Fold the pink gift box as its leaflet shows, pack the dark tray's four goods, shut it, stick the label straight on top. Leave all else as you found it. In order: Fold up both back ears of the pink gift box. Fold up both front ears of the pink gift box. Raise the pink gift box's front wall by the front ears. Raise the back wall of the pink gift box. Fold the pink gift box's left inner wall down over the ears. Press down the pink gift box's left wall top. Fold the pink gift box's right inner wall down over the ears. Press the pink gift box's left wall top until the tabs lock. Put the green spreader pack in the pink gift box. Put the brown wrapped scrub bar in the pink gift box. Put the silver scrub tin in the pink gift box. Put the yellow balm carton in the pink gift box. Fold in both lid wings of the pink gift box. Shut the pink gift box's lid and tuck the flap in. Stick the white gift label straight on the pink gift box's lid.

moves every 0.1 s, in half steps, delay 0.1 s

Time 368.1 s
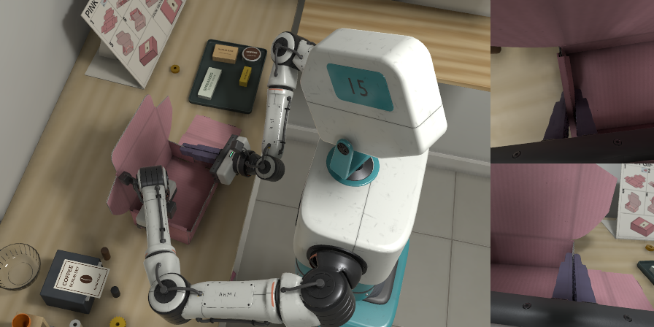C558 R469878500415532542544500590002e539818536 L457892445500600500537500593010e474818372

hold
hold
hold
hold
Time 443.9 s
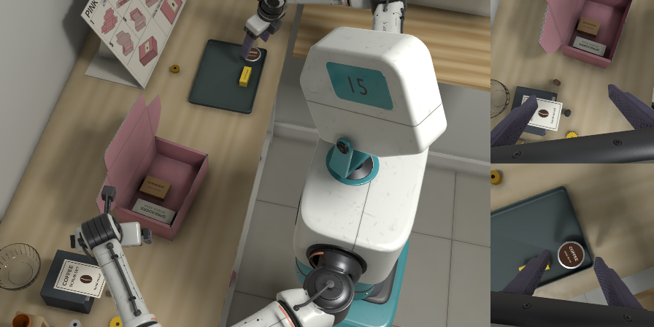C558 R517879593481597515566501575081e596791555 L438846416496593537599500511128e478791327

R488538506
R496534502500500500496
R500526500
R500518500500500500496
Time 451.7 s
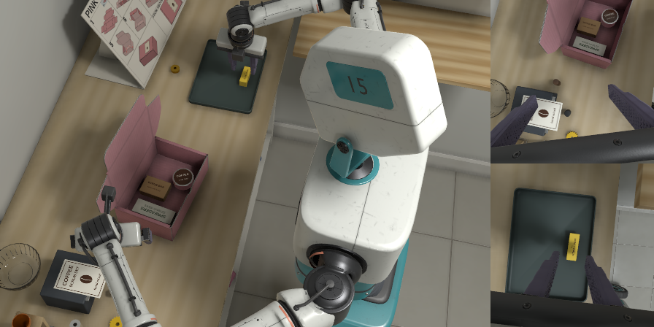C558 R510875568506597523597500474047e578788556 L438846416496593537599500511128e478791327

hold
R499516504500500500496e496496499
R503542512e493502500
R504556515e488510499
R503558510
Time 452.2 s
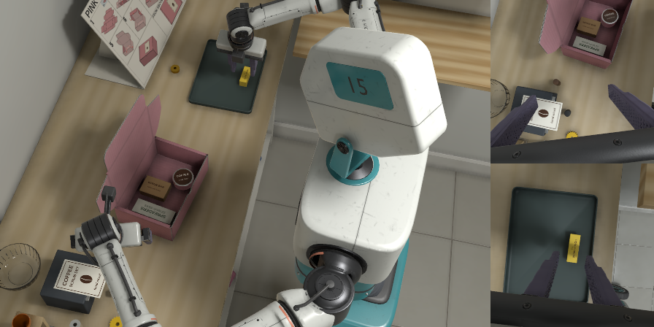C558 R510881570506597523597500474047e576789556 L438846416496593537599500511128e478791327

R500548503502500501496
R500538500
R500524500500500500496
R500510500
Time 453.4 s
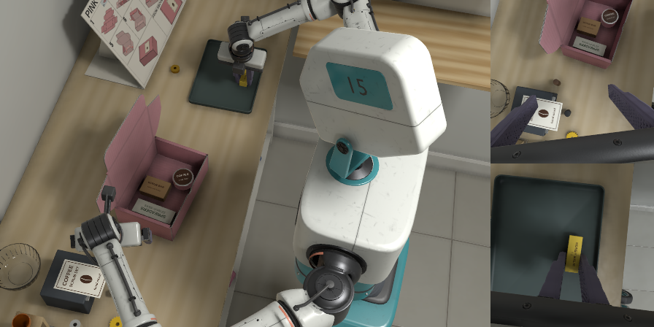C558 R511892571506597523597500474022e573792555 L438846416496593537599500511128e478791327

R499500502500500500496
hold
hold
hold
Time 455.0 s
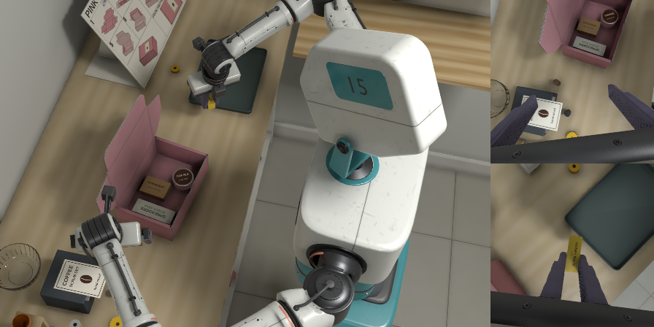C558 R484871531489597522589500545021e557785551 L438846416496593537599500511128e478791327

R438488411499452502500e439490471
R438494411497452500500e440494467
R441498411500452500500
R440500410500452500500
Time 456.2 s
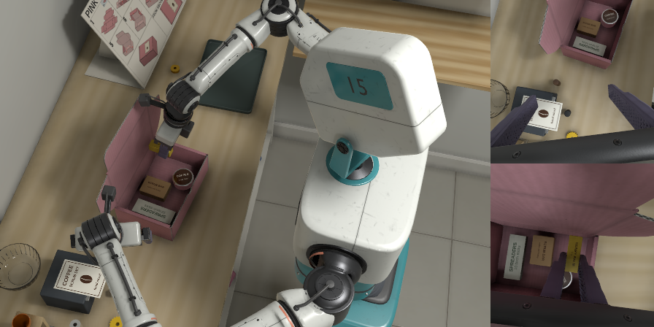C558 R458870492477597508536501593021e529784534 L438846416496593537599500511128e478791327

R500526500e495508496
R500550500e492518494
R500560500e492526494
R502562501e490530493
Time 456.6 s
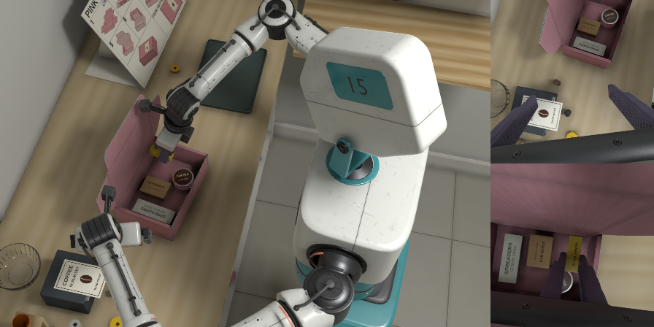C558 R458877492477597508536501593021e528786533 L438846416496593537599500511128e478791327

R500558500
R500552500
R500540500
R500526500500500500510
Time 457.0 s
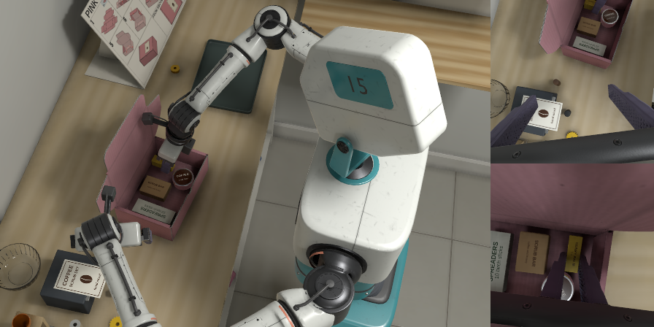C558 R458889492477597508536501593021e526793532 L438846416496593537599500511128e478791327

R500512500
hold
hold
R500494500 L499500502500500500460
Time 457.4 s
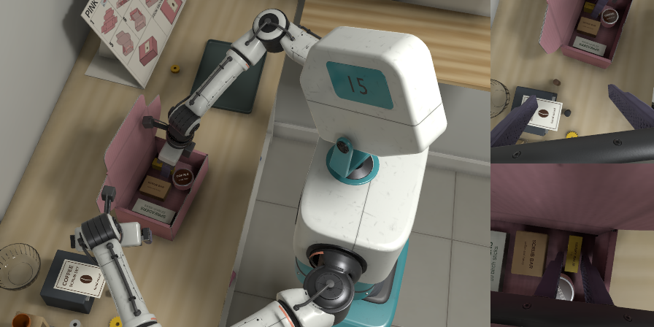C558 R458892492477597508536501593031e526795531 L438846416496593537599500511128e478791327

R500470500 L494498508500506500460
R500442500 L489494515503510500460
R500418500e507452507 L486494519503512500500
R502406501500498500504 L486494519503512500500
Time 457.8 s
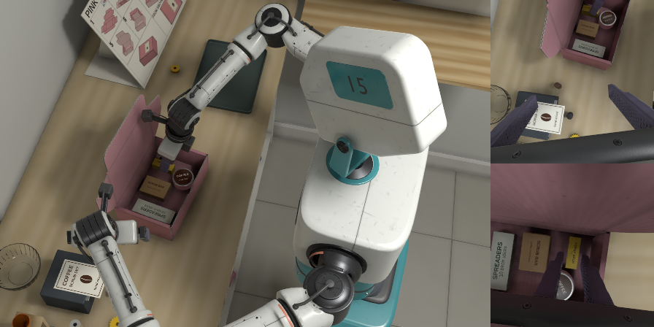C558 R458880492477597508536501593031e527788533 L435846419499592538600499505109e476791330

R508412506501486498500 L486492519503512500460
R515426511500470497500 L484494518503512500460
R517438514500456497500 L484496518503512500460
R520446517500450497500 L484494518503512500460
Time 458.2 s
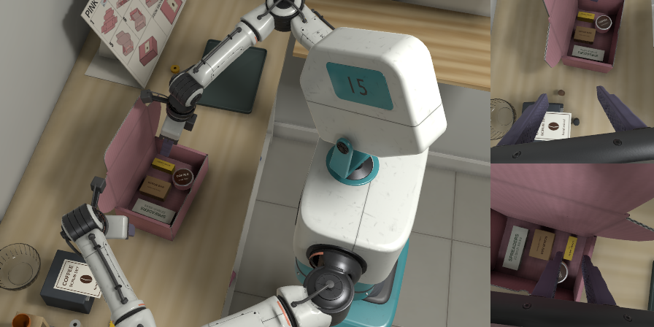C558 R460864494477597504521501598035e532782536 L433844423503592540600499497088e474792334

R523450516500446497500e538480525 L486494517503512500500
R522452518501446498500 L487494518503512500466
R519454518502446497500 L486494519503512500500
R513456519501446496500 L484494518503512500500
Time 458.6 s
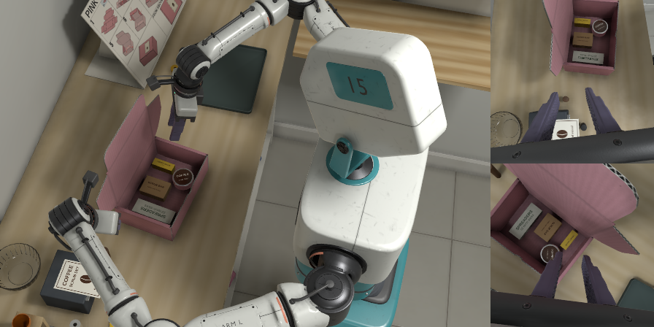C558 R465853498478597495480500598035e541778542 L430843427507591541599498487048e472792340

R504458522502446494500 L484494518503512500500
R493460527505446494500 L484494518502512501500
R482464532509448491500 L484494518502512501500
R471466536513448489500e461482469 L484494518503512500500
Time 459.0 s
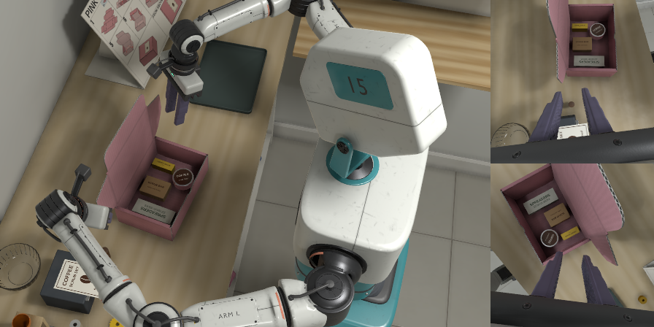C558 R465844504486598490442500582035e543777543 L426842431512590542597498477035e470792348

R463468537513448489500e450480459 L486494517503512500500
R460470538513448489500 L486494517503512500500
R460470538513448489500 L486494519503514500500
R463472535513452489500 L487496518503512500500
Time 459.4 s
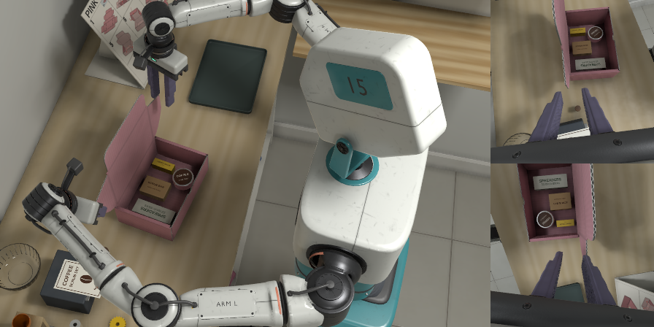C558 R457837512498600495415501553035e533774535 L423840435517589543595498468035e469791357

R478484521507470493500 L492498511502506501500
R493494507
hold
R499500502
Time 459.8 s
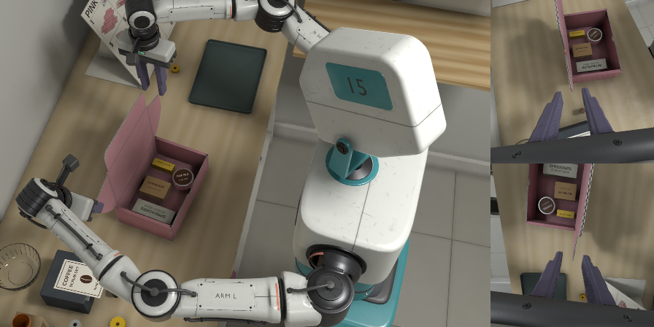C558 R453833515503600499407503537035e525773527 L422840437518588543593498464035e468790363

hold
hold
hold
R497536500500500500478 L503528517500500500478
R494568501 L505556531e501520523
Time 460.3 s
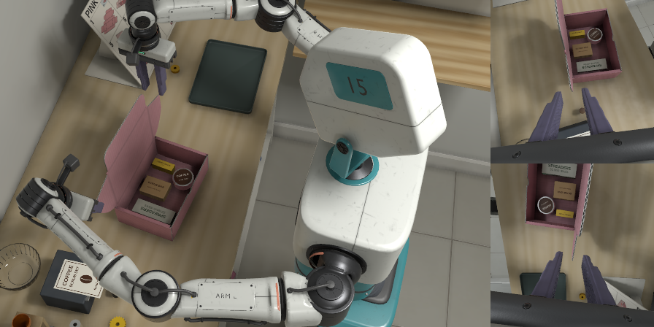C558 R453833515502600499407502537035e525773527 L421840437518589543593499464035e468790363

R496574502500500500500 L507564535e499522522
R500560500 L508550526
R501536498 L508530513
R500514500 L502512504500500500487
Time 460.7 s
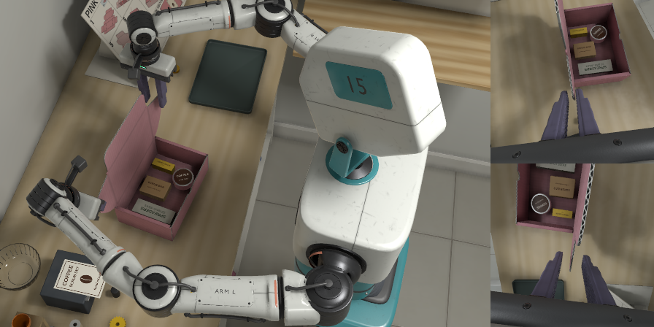C558 R452848515502600499407503537035e525780529 L423852443519589543593498463013e469795367

L500504503
R500500500500500500470
hold
R501500498500504500500 L500502500502496501500
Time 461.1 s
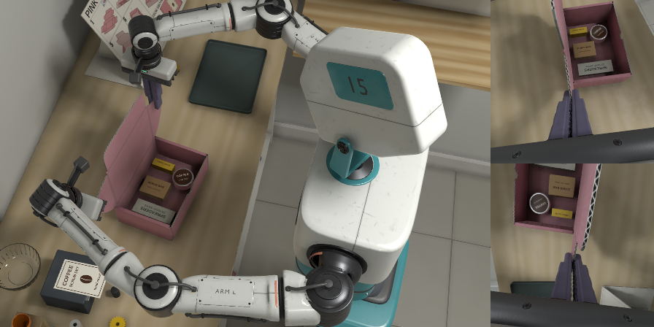C558 R452850515502600499407502537002e525780529 L424853444519589543593498463002e469796367

R506500495502520501500e508490506 L507502497500480503500
R513500492500536503500e517486514 L515502496500462503500
R515500489500542503500 L522502496500454503500
R514500488500544500500 L524502498502454501500
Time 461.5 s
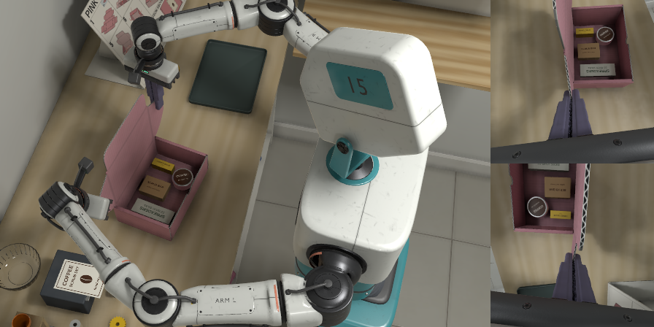C558 R454850514500600500415500553002e528778532 L426853443508589546598500482002e469797353

R512500487498546499500 L522502501501454498500
R512500487498546499500 L520502502501454498500
R511500485498546499500 L521502505501452498500e504484478
R509500484498546499500 L520502507501452498500e502480487
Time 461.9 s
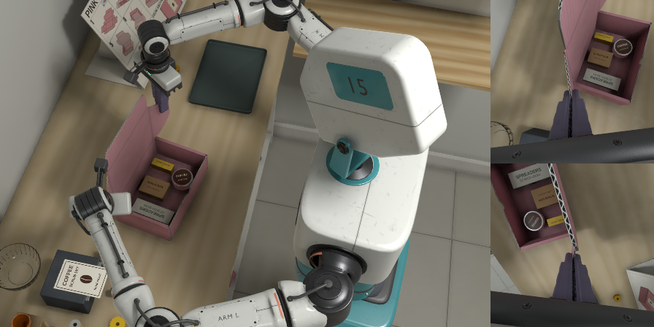C558 R457850512500600500435500576002e529778533 L430853443493588546599501514002e471796346

R507500483498544499500 L521502508501454498500
R508500481500544500500 L521504508502454501500
R508500481500546500500 L522504511503454502500
R510502480500546500500e500488497 L522506511504454505500
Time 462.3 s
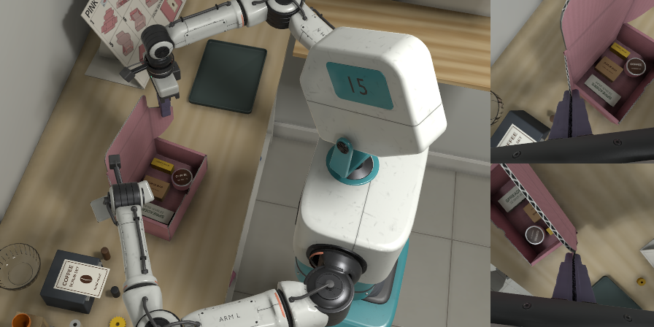C558 R459850508498600501469499595002e531777534 L435853445473587541585502553002e471792345

R511504481500544500500 L522508511505456506500
R511504478500544500500 L522510511507456507500
R511506478499544502500 L521512512507456510500
R511506478498544503500 L521514512509458511500
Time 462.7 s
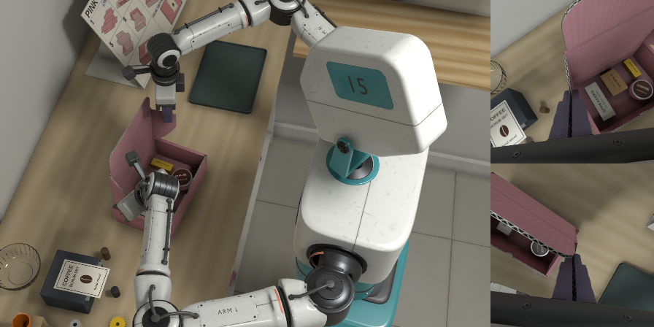C558 R461851505496600503499497600002e531775534 L439854447458584533565503576002e470793349

R511508478496544505500 L520516510514460515500
R514512478497542508500 L521522508515466521500e498530543
R522522479500530517500e526494519 L522528501516478529500e502538531
R530532482505516528500e537494527 L522536494516490536500e507550517
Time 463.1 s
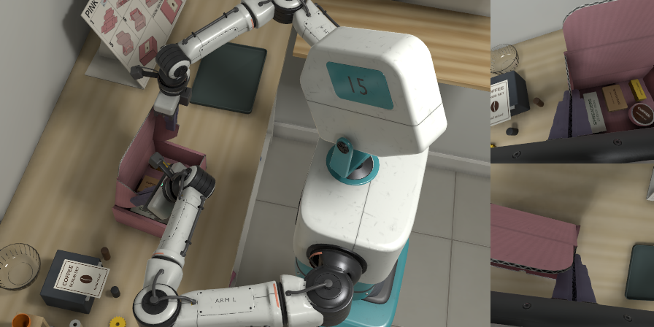C558 R463853500490599505531499595002e533775536 L444856449438574526539501592002e469798359

R532538486511508533500 L520540492515498538500e511560513
R530538489511502533500 L517540493513500534500e513556517
R517524493504500518500 L511526495506500519500
R508510496499500502500
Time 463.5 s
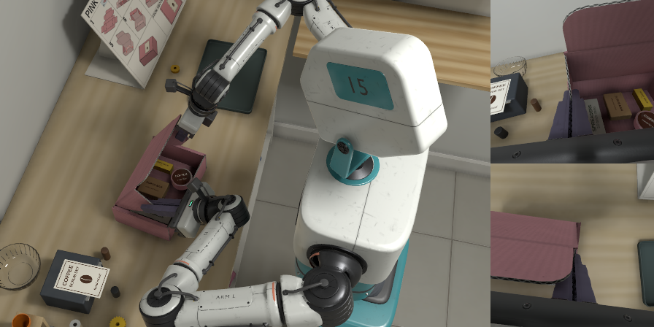C558 R470860496462591515538501593002e541775542 L449864448417545533536499593002e471811363

hold
hold
R500500500500500500500
hold
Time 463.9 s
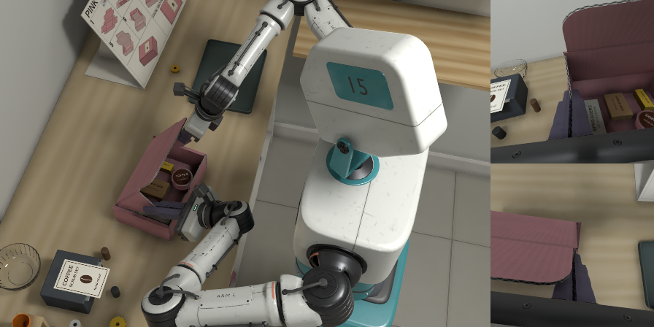C558 R470860496462591515538501592002e541775542 L450864448416544532536499593002e471811363

hold
hold
R497500500500500500514
hold
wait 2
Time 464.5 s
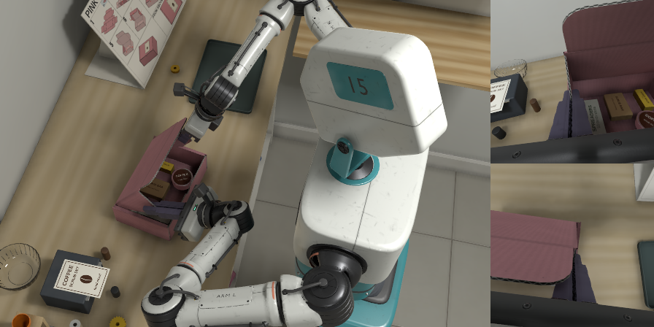C558 R470860496462591515538501592012e541775542 L450864448417545533536499593002e471811363

hold
hold
R503502500500500500514
R526512492498498496500
R555524485499494494500
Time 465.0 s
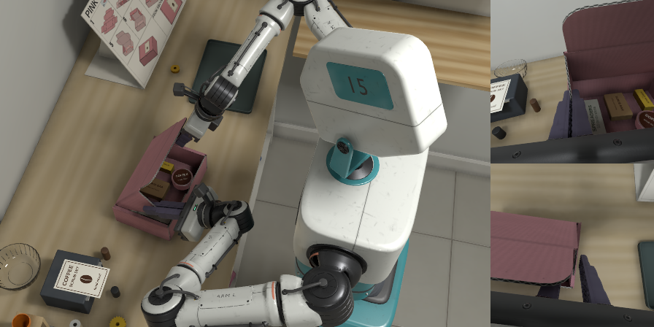C558 R471860496462591515538501592030e541775542 L450864448417545533536499593002e471811363

R555508520501486488500
R538480564501476478520
R514460569500466480500e568482529
R497452552497456488500e553484519
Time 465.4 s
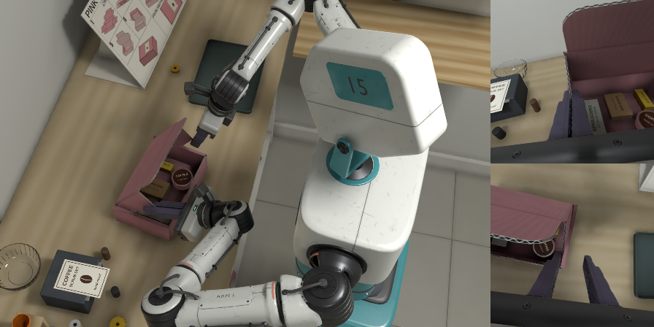C558 R480860503471595509524498597052e553774548 L450864449417545534538499593002e471811363

R486450537497450493500
R470450518494446501500
R464452509493444503500
R464454506495444504500
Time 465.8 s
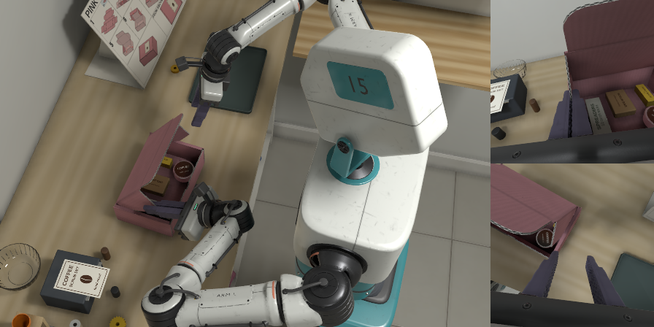C558 R476849509473596495485501599050e559774550 L450864448417545533536499593002e471811363

R463454503495444504500
R464454501495444504500
R467458498492444504500
R469462492492444504500e465496484
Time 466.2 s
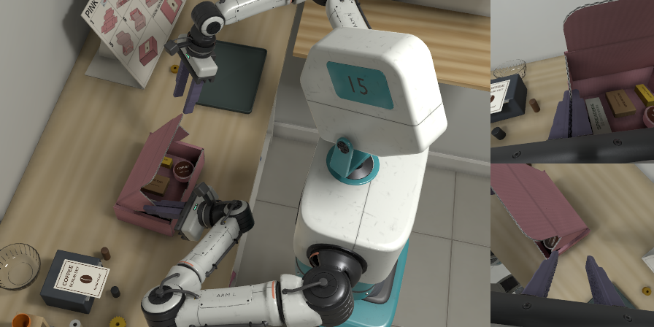C558 R469839510476595481450505587050e556774549 L450864448417545533536499593002e471811363

R464466471496450505500
R458466445500458507500
R459476421501466506500 L495506494500498497500
R462486406501472506500e440488459
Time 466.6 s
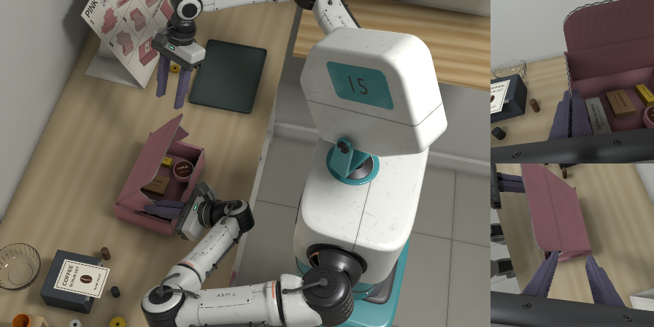C558 R461831503482593468421506561050e546773544 L450864448417545533536499593002e471811363

R464492400501472506500e440490454
R467492402503474507500e443490452
R478500410501480506500e456492458
R491506420499486504500
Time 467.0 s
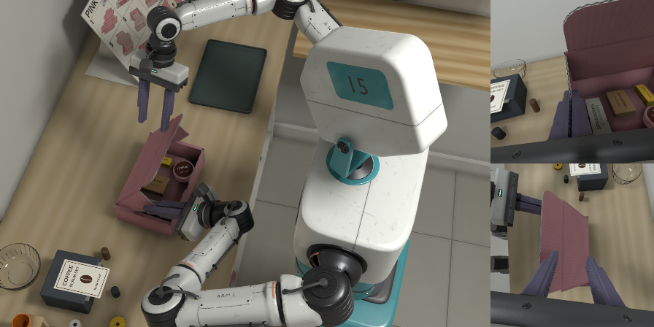C558 R453829479486593466409501541050e530770532 L450864448417545533536499593002e471811363

R505518435
R516526447
R527538463502500504500
R535548476503500510505
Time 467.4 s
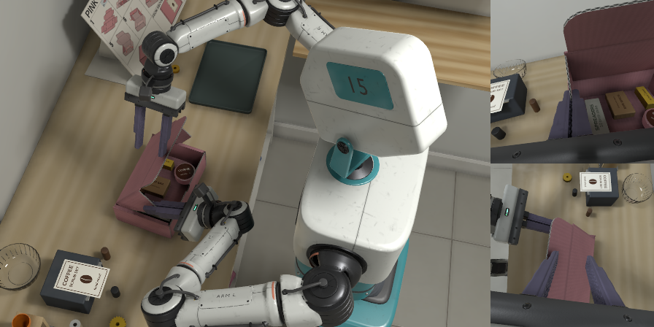C558 R454832467486593465407500537050e528771530 L450864448417545533536499593002e471811363

R528552488506500519500
R518550496512500528500 L497500500
R511542498514500532500e524488518
R511538498515500533503
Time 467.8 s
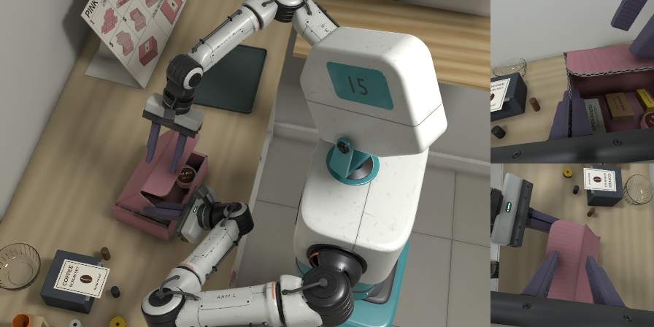C558 R460841463472591470408484537050e533772535 L450864447417545533536498593002e471812362

R504536501515500533500
R489536509513500534487
R476536512514500532500
R475538514512500528463
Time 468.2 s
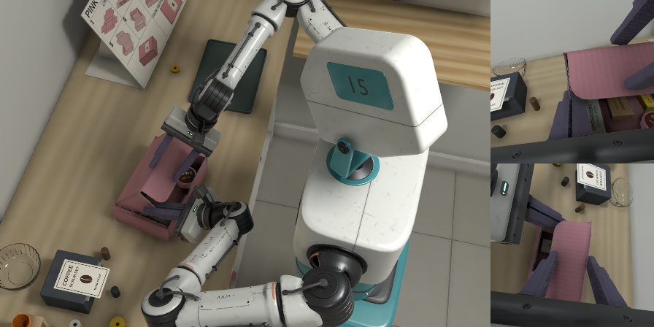C558 R459848463446582480418453533044e535772537 L450865447417546533536498593002e471811362

R462542519508500516500
R447548529505502504492
R462546522496502482500
R495530511488502462528
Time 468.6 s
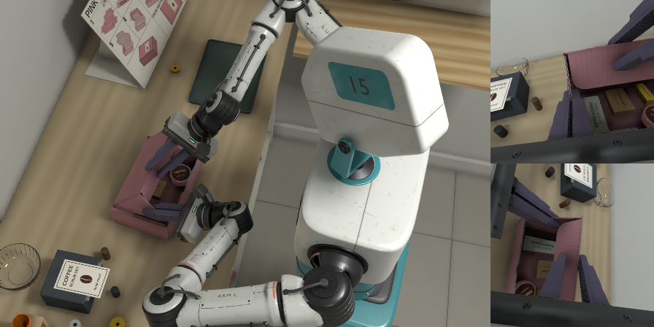C558 R451852466438576484423444530013e533775536 L449865447417546531535500594003e471812363

R509514504484502454500
R516510499481502452500
R512494497481502454500
R515488493483500456500
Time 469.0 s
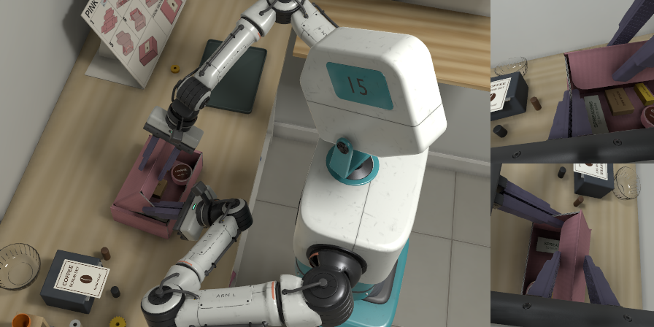C558 R452854467462589475411472535043e531774533 L449864448417547531535500594002e471811363

R512492494487500471500e483510486
R506498495
R504500498498500499497
R503500500500500500500
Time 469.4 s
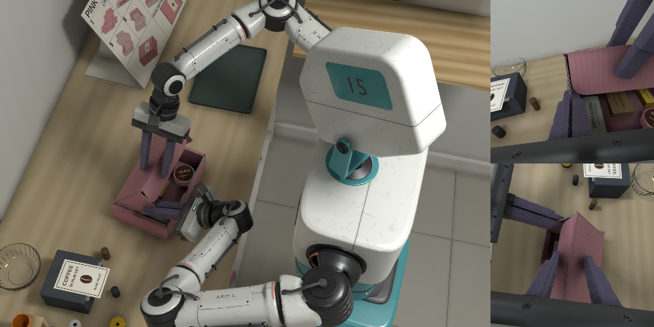C558 R454852466482593466407496537044e527776530 L450864447417546533536499593002e471811362

hold
hold
R503502500
hold
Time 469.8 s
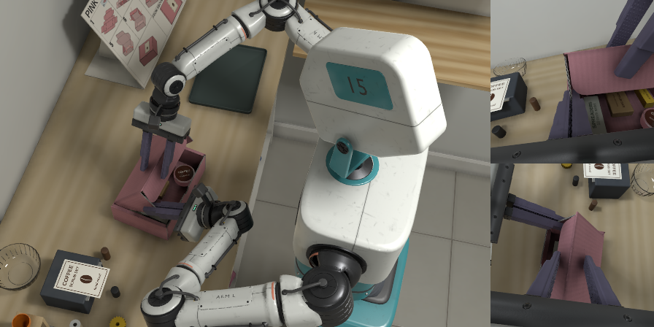C558 R454852465482592466407495537043e527776530 L450864447417546533536499593002e471811362

hold
L497502500499498502516
hold
hold
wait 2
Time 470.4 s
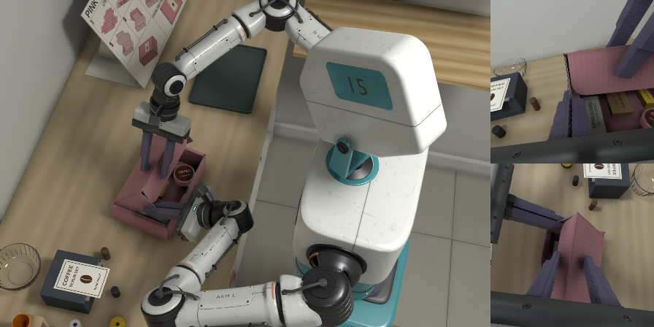C558 R454852465482592466407495537043e527776530 L450864448417546532536499593002e471811362

hold
L501502498
hold
hold
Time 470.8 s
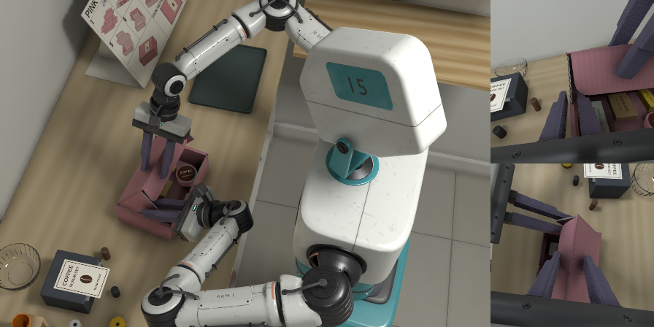C558 R454852465482593466407496537042e527776530 L449864447417545532535499594018e471812363

R500500500 L500500500
L504500498
L521504491
L538512485
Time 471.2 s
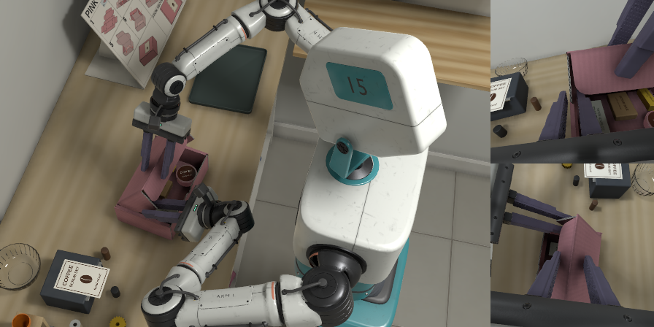C558 R454852465482593466407496537042e527776530 L451865446417546532535499594018e471812363

L543514484
L537510480e503512500
L512504459e498494472
L485496442500500497500e495476435
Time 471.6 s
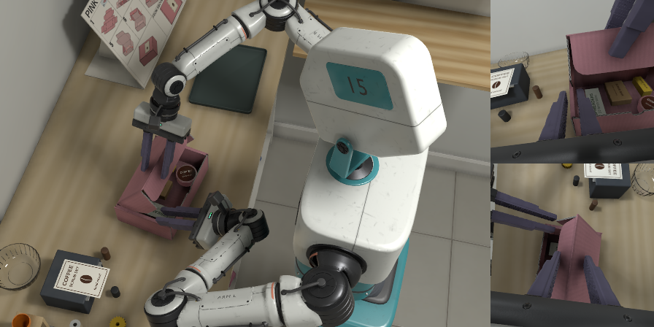C558 R454852465482593466407496537042e527776530 L459867442417546532536499593018e472815363

L470484436494500484500e495448415
L463474439487500471500
L460464446482500457500
L459460451479502450500
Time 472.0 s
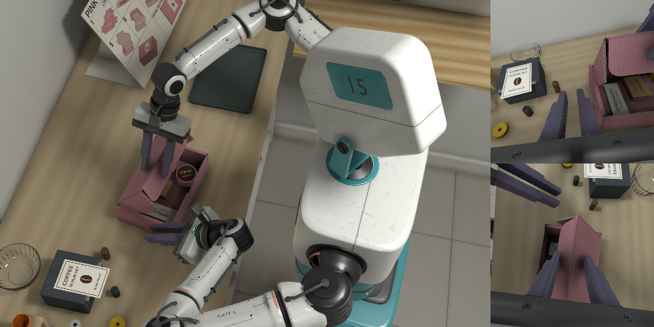C558 R454852465482593466407496537042e527776530 L450861427428564527535500594018e472800341

L460458454479502448500
L465460460481500452500
L484476478489500470500e505460486
hold
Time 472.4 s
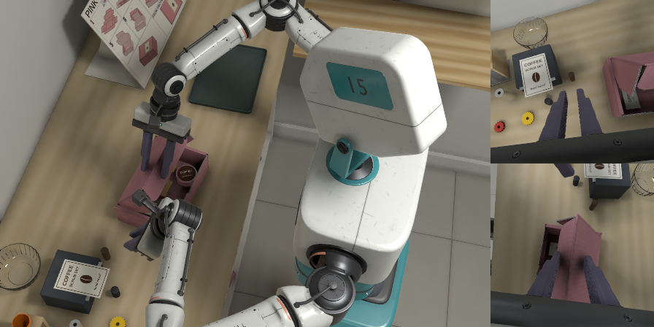C558 R454852465482593466407496537042e527776530 L443853420452585519536500593018e475788332

hold
hold
R511512495515502511500 L497504493490514507517
R520524492530504524500 L494506484477526515500
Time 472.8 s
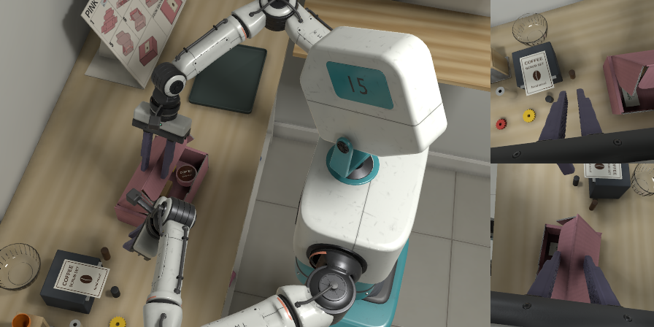C558 R455853465479593471408491537042e527774530 L443854419452586518541504591018e475786332

R525532489535504527500 L495506479473528517500
R523536489533506526500 L494506481474528518500
R519538491530506527500 L491506481474530518500
R517540493529506528500 L491506481474530518500
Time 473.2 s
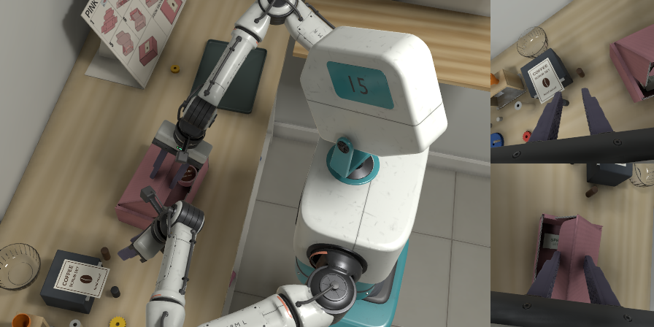C558 R460860463458591496414461534042e524765522 L442855414444582512558528577035e475785332

R514542495529508528500 L494506481474528518500
R511538495525510523514 L494506481473528517500e500490503
R509528494513508502500 L493508483473528517500e500490503
R511516495501506478500 L493508483474528518500e502494494
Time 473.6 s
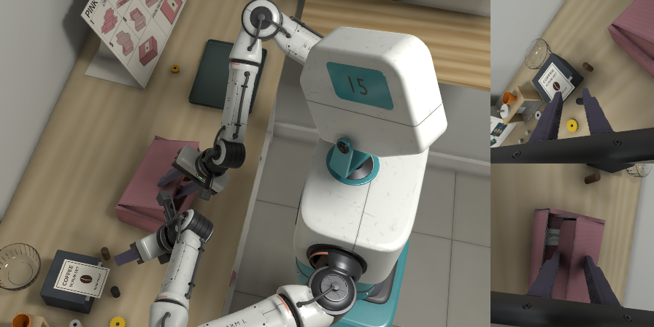C558 R463868462445582515423444530042e516768511 L440856410435576510567550555035e475783332

R511508495493506463500 L494506481474528518500
R511506495490504456515 L494506481474528518500
R512508494487502456500 L493506483474530516500
R512512494484500457500 L493506483474530516500
